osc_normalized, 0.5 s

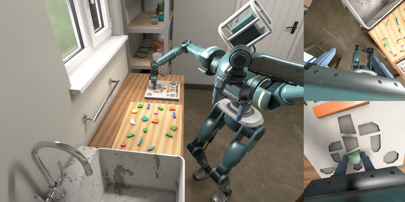R 245 -645 39, -1 0 -100, 57 82 -1, 41. L 381 239 451, 0 0 -100, 0 -100 0, 110. Base. Camera 867 614 887, -35 -74 -58, -90 44 -3

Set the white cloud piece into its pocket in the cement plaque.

[0.033, 0.030, 0.167, -0.001, -0.001, -0.027, 0.25, 0.000, 0.000, 0.000, 0.000, 0.000, 0.000, -1.00, 0.000, 0.000, 0.000]
